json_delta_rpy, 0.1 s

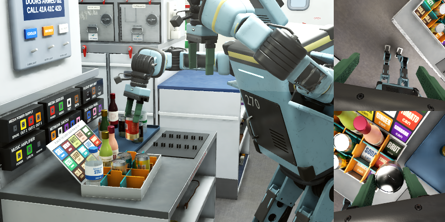R 492 -278 184, 25 7 -97, 27 -96 0, 51. L 401 163 435, 0 0 -100, 0 -100 0, 110. Base. Camera 916 1370 639, -31 -92 -25, -95 32 0

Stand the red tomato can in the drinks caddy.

{"right": {"position": {"x": 0.1, "y": 6.8, "z": -2.5}, "grip": 0.42}}
